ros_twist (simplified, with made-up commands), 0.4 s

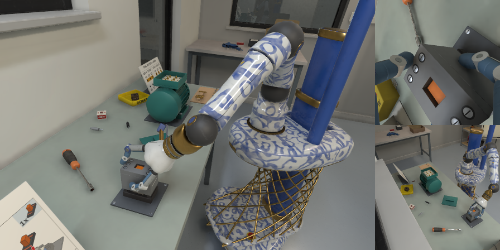R 638 209 85, 61 -37 -70, -58 39 -71, 61, tips 0 -40 146, 32 20 146, -32 19 146. Base. Camera 665 725 536, -28 -82 -50, -95 29 6

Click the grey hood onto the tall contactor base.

twist: {linear: {x: -0.002, y: 0.000, z: -0.022}, angular: {x: 0.00, y: 0.00, z: 0.00}}
gripper: {position: 0.046}
thumb: {thumb_x: 0.000, thumb_y: 0.000, thumb_z: 0.000}
index: {index_x: 0.000, index_y: 0.000, index_z: 0.000}
middle: {middle_x: 0.000, middle_y: 0.000, middle_z: 0.000}
cmd_vel: {linear: {x: 0.000, y: 0.000}, angular: {z: 0.000}}
